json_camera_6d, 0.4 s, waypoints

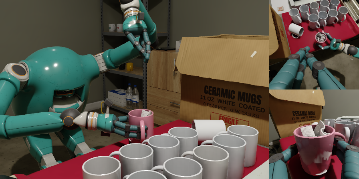R 24 120 902, 99 10 3, 0 23 -97, 72, tips 0 -43 145, 12 46 146, -12 47 147. L 20 -123 978, 18 95 -25, -94 9 -33, 0, tips 0 -22 143, 12 -20 156, -12 -23 158. Camera 394, -1 -97 -24
{"right": {"position": [0.024, 0.120, 0.902], "rotation": [0.101, -0.967, -0.232, 0.003, 0.233, -0.972], "gripper": 0.072, "thumb": [0.000, -0.043, 0.145], "index": [0.012, 0.046, 0.146], "middle": [-0.012, 0.047, 0.147]}, "left": {"position": [0.020, -0.123, 0.978], "rotation": [0.290, -0.290, -0.912, -0.940, 0.092, -0.329], "gripper": 0.000, "thumb": [0.000, -0.022, 0.143], "index": [0.012, -0.020, 0.156], "middle": [-0.012, -0.023, 0.158]}}

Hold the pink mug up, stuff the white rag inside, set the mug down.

{"right": {"position": [0.024, 0.131, 0.905], "rotation": [0.107, -0.966, -0.234, 0.003, 0.236, -0.972], "gripper": 0.057, "thumb": [0.000, -0.015, 0.139], "index": [0.012, 0.023, 0.143], "middle": [-0.012, 0.023, 0.144]}, "left": {"position": [0.019, -0.123, 0.978], "rotation": [0.290, -0.290, -0.912, -0.940, 0.092, -0.329], "gripper": 0.000, "thumb": [0.000, -0.035, 0.134], "index": [0.012, -0.015, 0.155], "middle": [-0.012, -0.013, 0.157]}}
